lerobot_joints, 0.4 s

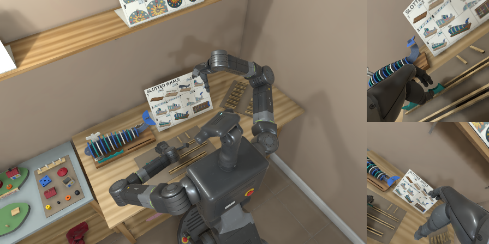R joints 112 38 -57 106 83 -115 63, 409 -158 516, 0 0 -100, 100 0 0, 96, tips 15 -12 123, 21 106 124, 4 106 125, -13 107 122, -28 104 102. L joints 54 35 -85 119 8 -84 85, 430 81 62, 17 0 -99, -99 1 -17, 15, tips 15 -32 125, 24 -61 126, 6 -62 125, -10 -40 66, -21 -39 60. Torso joints 322. Base. Camera -329 355 1360, 54 -30 -79, -53 -85 -4
{"right_j1.pos": 111.7, "right_j2.pos": 37.6, "right_j3.pos": -57.1, "right_j4.pos": 106.3, "right_j5.pos": 82.7, "right_j6.pos": -115.0, "right_j7.pos": 63.4, "right_grip.pos": 100, "right_thumb_x.pos": 15.0, "right_thumb_y.pos": -12.1, "right_thumb_z.pos": 123.1, "right_index_x.pos": 21.1, "right_index_y.pos": 105.7, "right_index_z.pos": 124.2, "right_middle_x.pos": 4.0, "right_middle_y.pos": 106.3, "right_middle_z.pos": 125.3, "right_ring_x.pos": -12.5, "right_ring_y.pos": 106.7, "right_ring_z.pos": 121.6, "right_little_x.pos": -28.1, "right_little_y.pos": 104.4, "right_little_z.pos": 102.2, "left_j1.pos": 53.6, "left_j2.pos": 35.1, "left_j3.pos": -85.4, "left_j4.pos": 118.8, "left_j5.pos": 8.4, "left_j6.pos": -83.9, "left_j7.pos": 84.9, "left_grip.pos": 15, "left_thumb_x.pos": 14.7, "left_thumb_y.pos": -32.2, "left_thumb_z.pos": 124.6, "left_index_x.pos": 23.9, "left_index_y.pos": -61.4, "left_index_z.pos": 126.0, "left_middle_x.pos": 6.3, "left_middle_y.pos": -62.4, "left_middle_z.pos": 125.2, "left_ring_x.pos": -10.0, "left_ring_y.pos": -40.3, "left_ring_z.pos": 65.6, "left_little_x.pos": -21.4, "left_little_y.pos": -39.1, "left_little_z.pos": 59.5, "t1.pos": 321.5, "forward.pos": 0.0, "left.pos": 0.0, "turn_left.pos": 0.0}

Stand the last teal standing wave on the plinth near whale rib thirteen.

{"right_j1.pos": 111.7, "right_j2.pos": 37.6, "right_j3.pos": -57.1, "right_j4.pos": 106.3, "right_j5.pos": 82.7, "right_j6.pos": -115.0, "right_j7.pos": 63.4, "right_grip.pos": 100, "right_thumb_x.pos": 14.9, "right_thumb_y.pos": -12.0, "right_thumb_z.pos": 123.1, "right_index_x.pos": 21.1, "right_index_y.pos": 105.6, "right_index_z.pos": 124.2, "right_middle_x.pos": 3.9, "right_middle_y.pos": 106.3, "right_middle_z.pos": 125.3, "right_ring_x.pos": -12.6, "right_ring_y.pos": 106.7, "right_ring_z.pos": 121.6, "right_little_x.pos": -28.2, "right_little_y.pos": 104.3, "right_little_z.pos": 102.2, "left_j1.pos": 51.4, "left_j2.pos": 34.6, "left_j3.pos": -86.4, "left_j4.pos": 116.1, "left_j5.pos": 5.4, "left_j6.pos": -81.4, "left_j7.pos": 85.7, "left_grip.pos": 0, "left_thumb_x.pos": 14.8, "left_thumb_y.pos": -40.6, "left_thumb_z.pos": 124.6, "left_index_x.pos": 23.8, "left_index_y.pos": -52.6, "left_index_z.pos": 125.3, "left_middle_x.pos": 6.2, "left_middle_y.pos": -54.2, "left_middle_z.pos": 125.2, "left_ring_x.pos": -10.0, "left_ring_y.pos": -40.3, "left_ring_z.pos": 65.0, "left_little_x.pos": -20.8, "left_little_y.pos": -39.1, "left_little_z.pos": 59.0, "t1.pos": 321.5, "forward.pos": 0.0, "left.pos": 0.0, "turn_left.pos": 0.0}
